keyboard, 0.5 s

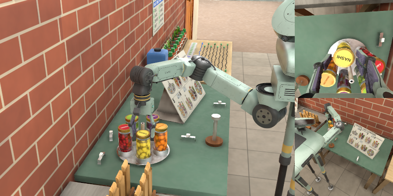R -26 708 1264, 0 100 0, -96 0 28, 69. Base. Camera 848, 0 40 92, 100 1 0

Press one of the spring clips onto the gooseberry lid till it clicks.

> a9 r40 w27 q2 j1 x29
